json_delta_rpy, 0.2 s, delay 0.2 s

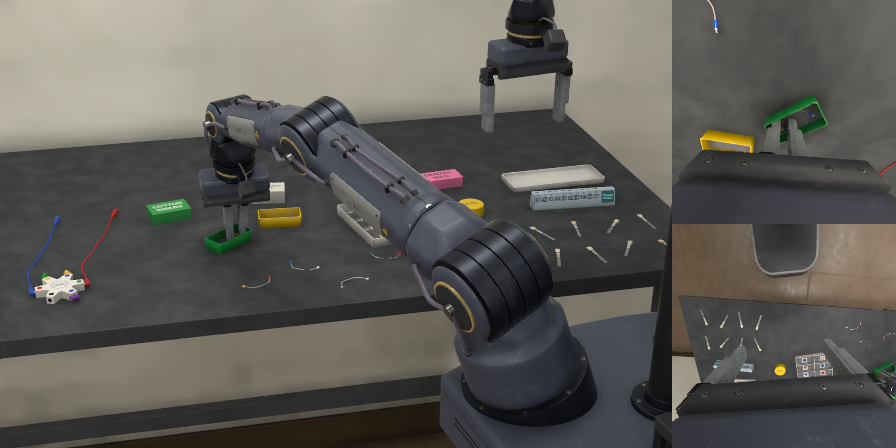R 443 -46 266, 0 0 -100, 0 100 0, 110. L 719 338 18, 18 -2 -98, 13 99 0, 10. Camera -953 762 856, 85 -31 -43, -35 -94 -1

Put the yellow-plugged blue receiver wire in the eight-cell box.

{"left": {"grip": 0.00}}
